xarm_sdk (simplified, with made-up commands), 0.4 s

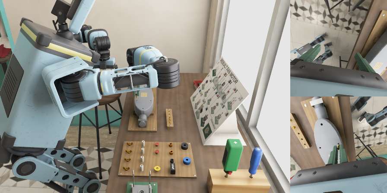R 413 -112 108, -1 -1 -100, -81 59 0, 8. L 343 99 125, 0 0 -100, 80 -60 0, 110. Base. Camera -166 -1051 716, 49 72 -49, 83 -56 0
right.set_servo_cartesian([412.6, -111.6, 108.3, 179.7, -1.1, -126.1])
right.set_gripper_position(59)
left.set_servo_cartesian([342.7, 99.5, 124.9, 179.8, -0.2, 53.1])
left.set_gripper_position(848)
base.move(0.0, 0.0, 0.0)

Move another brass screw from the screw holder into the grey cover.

right.set_servo_cartesian([412.8, -111.6, 103.0, 179.7, -1.0, -126.1])
right.set_gripper_position(0)
left.set_servo_cartesian([342.4, 99.5, 124.8, 179.8, -0.2, 53.1])
left.set_gripper_position(850)
base.move(-0.1, -0.1, 0.0)
